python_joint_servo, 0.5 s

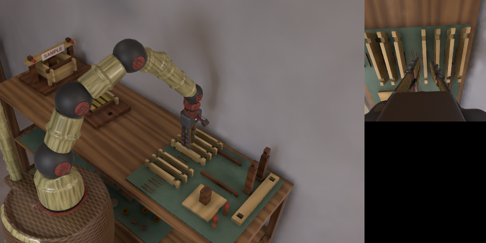R joints 11 26 32 81 0 40 -100, 639 -112 899, 1 0 -100, 100 0 1, 28. Torso joints 249. Base. Camera -428 -868 2161, 60 45 -66, 64 -77 5
arm.servo_j([0.184, 0.455, 0.554, 1.418, 0.004, 0.702, -1.753])
arm.gripper.move(0.028)
torso.move(0.249)
base.move(0.000, 0.000, 0.000)

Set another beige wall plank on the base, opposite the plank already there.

arm.servo_j([0.185, 0.489, 0.569, 1.407, 0.007, 0.668, -1.765])
